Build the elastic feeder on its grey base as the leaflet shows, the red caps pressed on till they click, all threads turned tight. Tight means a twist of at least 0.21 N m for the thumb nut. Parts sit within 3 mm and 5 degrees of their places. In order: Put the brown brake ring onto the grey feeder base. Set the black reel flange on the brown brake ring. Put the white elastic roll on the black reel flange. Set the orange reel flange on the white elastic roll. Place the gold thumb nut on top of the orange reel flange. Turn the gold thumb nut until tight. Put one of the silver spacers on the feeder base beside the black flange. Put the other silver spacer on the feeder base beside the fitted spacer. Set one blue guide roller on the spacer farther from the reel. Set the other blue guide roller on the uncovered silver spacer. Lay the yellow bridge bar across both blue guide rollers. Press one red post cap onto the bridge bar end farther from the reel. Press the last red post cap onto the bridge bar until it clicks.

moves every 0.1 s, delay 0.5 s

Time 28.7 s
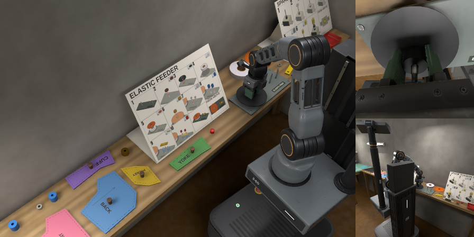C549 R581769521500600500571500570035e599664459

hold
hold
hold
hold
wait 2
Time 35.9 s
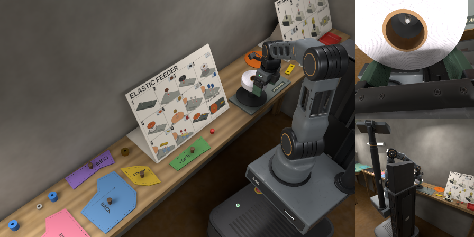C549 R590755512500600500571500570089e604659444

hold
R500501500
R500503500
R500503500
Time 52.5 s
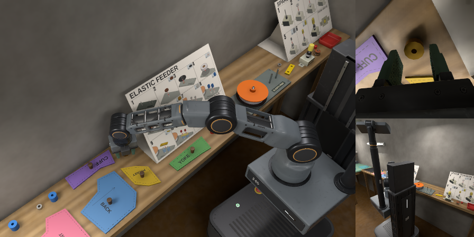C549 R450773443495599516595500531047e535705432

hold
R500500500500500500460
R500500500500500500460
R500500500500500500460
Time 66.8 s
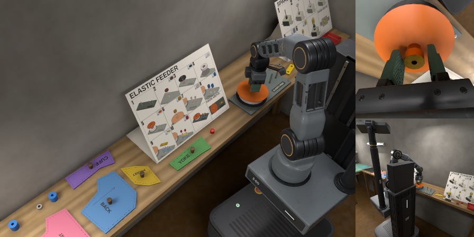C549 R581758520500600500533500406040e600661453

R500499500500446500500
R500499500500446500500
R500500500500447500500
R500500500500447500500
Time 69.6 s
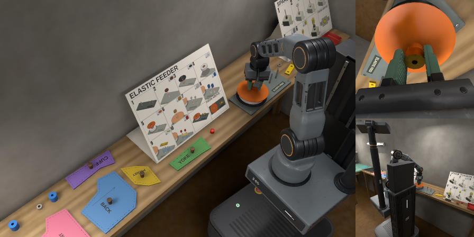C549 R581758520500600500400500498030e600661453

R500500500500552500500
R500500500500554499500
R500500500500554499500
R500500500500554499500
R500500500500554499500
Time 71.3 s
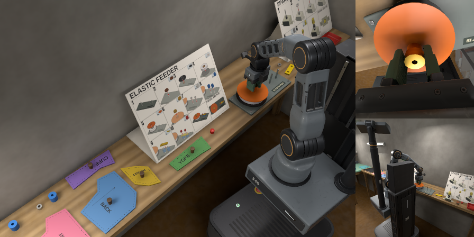C549 R581758520500600500594500535030e601661453

R500500500500553500500
R500500500500553500500
R500500500499554500500
R500500500499554499500
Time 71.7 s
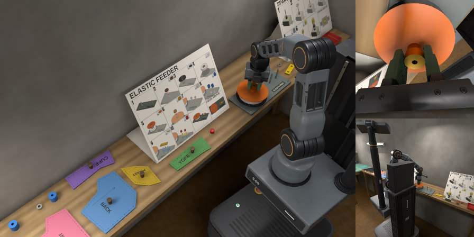C549 R581758520500600500593500464030e601661453

R500500500500553499500
R500500500500554500500
R500500500500554500500
R500500500500553500500
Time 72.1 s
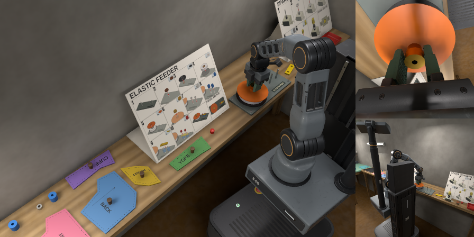C549 R581758520500600500528500404030e601661453

R500500500499550500500
R500500500499531500500
R500500500500510500500
hold
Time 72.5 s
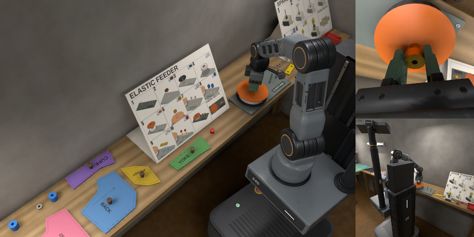C549 R581758520500600500448500414030e601661453

hold
R500500500500500500510
hold
hold
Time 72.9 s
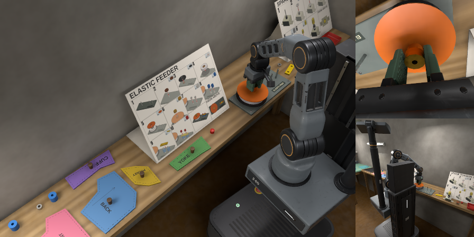C549 R581758521500600500415500447030e600661453

hold
R500500500500496500500
R500500500500477500500
R500500500500457500500
R500500499500448500500
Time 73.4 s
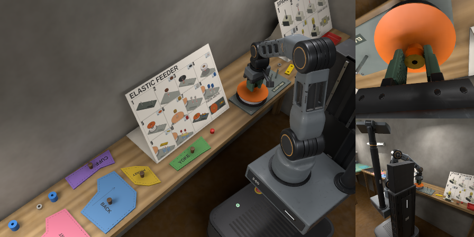C549 R581758521500600500415500448040e600661453

R500500499500447500500
R500500500500447500500
R500500501500446500500
R500500500499446500500
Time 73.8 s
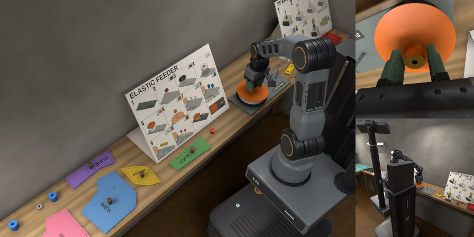C549 R581758521500600500430500429040e600661453

R501500500499447500500
R500500500500446501500
R500500500500446501500
R500500500500446500500
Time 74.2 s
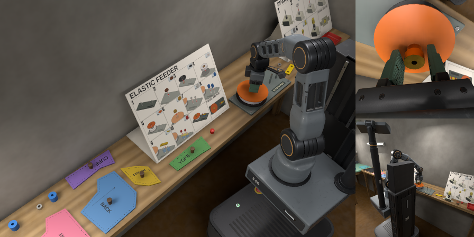C549 R581758520500600500514500401040e600661453

R500500500500447500500
R500500500500447500500
R500500500500446500500
R500500500500446500500
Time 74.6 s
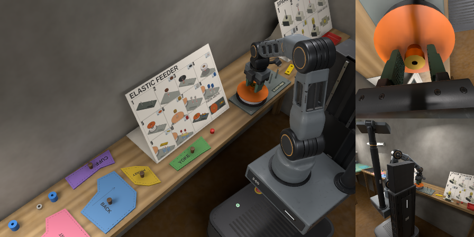C549 R581758520500600500582500443040e601661453

R500500500500446500500
R500500500500447500500
R500500500500447500500
R500500500500446500500
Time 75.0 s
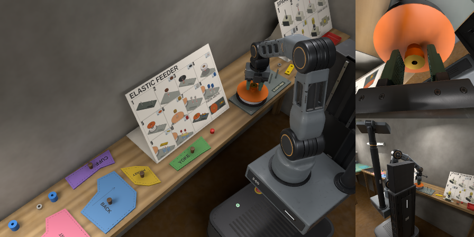C549 R582758520500600500599500511040e600661453

R500500500500446500500
R500499500499447500500
R500499499499446500500
R500500500500446501500
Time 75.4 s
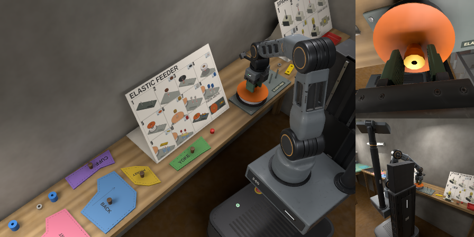C549 R582758521500600500551500586040e600661453

R500500500500446501500
R500500500500447500500
R500500500500447500500
R500500500500446501500
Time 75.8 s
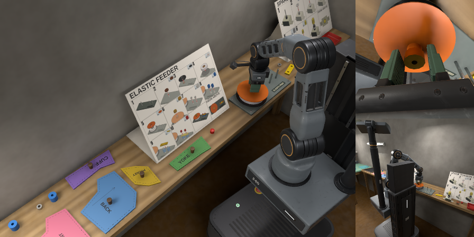C549 R582758520500600500481500598040e600661453

R500500500500450501500
R500500500500469500500
hold
hold
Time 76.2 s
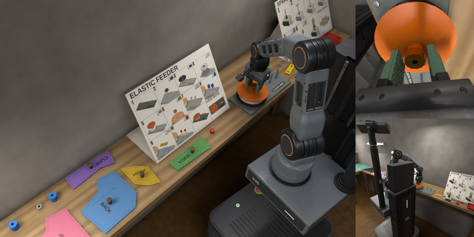C549 R582758520500600500410500544040e600661453

R500500500500500500460
hold
hold
hold
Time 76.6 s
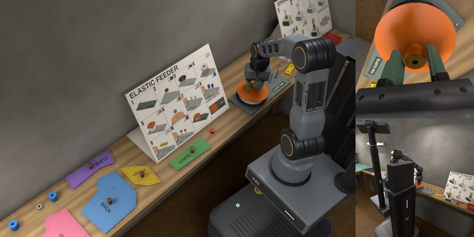C549 R582758520500600500400500497040e600661453

hold
hold
R500500500500504500500
R500500500500523500500
R500500500500543500500
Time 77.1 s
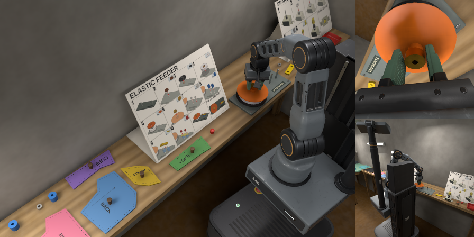C549 R581758520500600500400500497031e600661453

R500500500500552500500
R500500500500554499500
R500500500500554499500
R500500500500554499500
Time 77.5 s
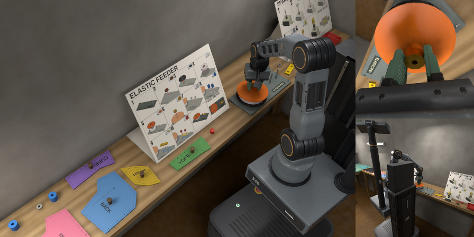C549 R581758520500600500401500512030e600661453

R500500500500554499500
R500500500500553499500
R500500500500553499500
R500500500500554499500
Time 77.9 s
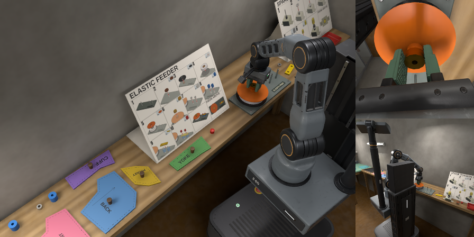C549 R581758520500600500433500574030e601661453

R500500500499554499500
R500500500499554500500
R500500500500554500500
R500500500500554500500
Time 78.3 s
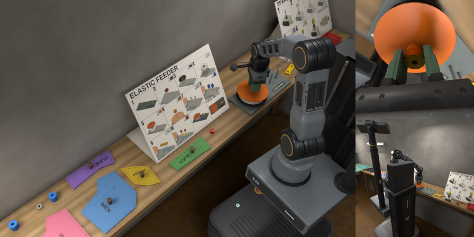C549 R581758520500600500518500598030e601661453

R500500500500554500500
R500500500500554500500
R500500500500554500500
R501500500500554500500
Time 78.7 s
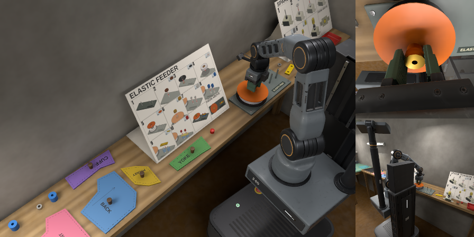C549 R581758520500600500585500553030e600661453

R501500500499553500500
R501500500499553500500
R501500500500554499500
R501500500500554499500
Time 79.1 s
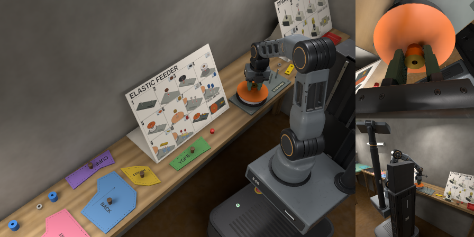C549 R581759520500600500599500484030e601661453

R501500500500554499500
R501500500499554499500
R501500500499554499500
R501500500499554499500
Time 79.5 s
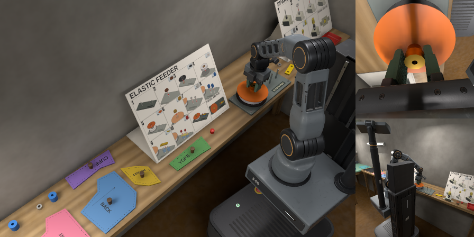C549 R581759520500600500556501417030e601661453

R501500500500554500500
R501500500500550500500
R501500500500531500500
hold
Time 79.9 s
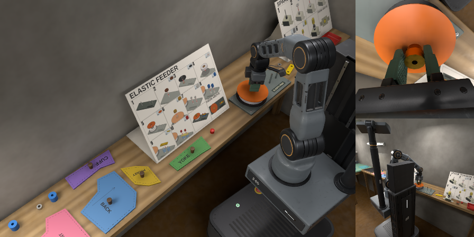C549 R581759520500600500467500406030e600661453

hold
hold
R501500500500500500510
hold
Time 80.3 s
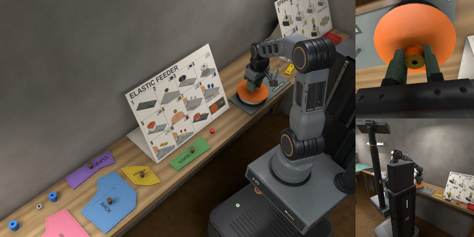C549 R581759520500600500415500447030e600661453

hold
hold
hold
hold
R499500500500487500500
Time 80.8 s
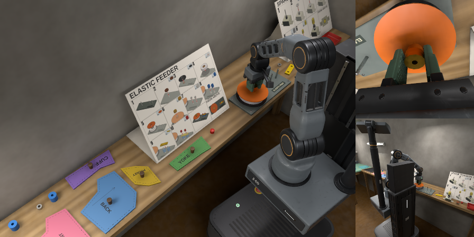C549 R582759521500600500414500449038e600661453

R499500500500466500500
R500500500500451500500
R501500500500447500500
R500500500500446500500
R500500500500446500500
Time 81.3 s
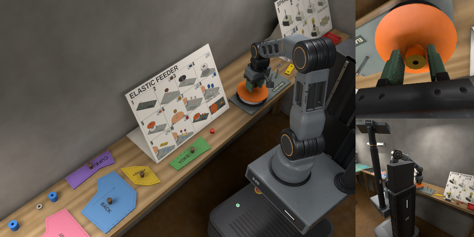C549 R582759521500600500416500446040e601661453

R500500500500446500500
R500500500499446500500
R500500500499447500500
R500500500500447500500
